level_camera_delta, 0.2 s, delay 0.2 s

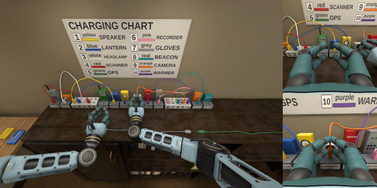R -26 488 478, 0 -4 100, 100 0 0, 0, tips 19 -4 131, 19 5 132, -19 12 131, -19 -10 130. L -200 462 360, 0 0 100, 100 0 0, 13, tips 19 15 131, 19 -15 131, -19 -15 131, -19 15 131. Base. Head 0 43. Camera 572, 0 68 73, 100 0 0

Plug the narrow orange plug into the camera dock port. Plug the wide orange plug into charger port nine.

R500504501500500500501t500528481i500459465m500460471r500539471 L500500500500500500501t500500500i500500500m500500500r500499500 B500500500 E500500
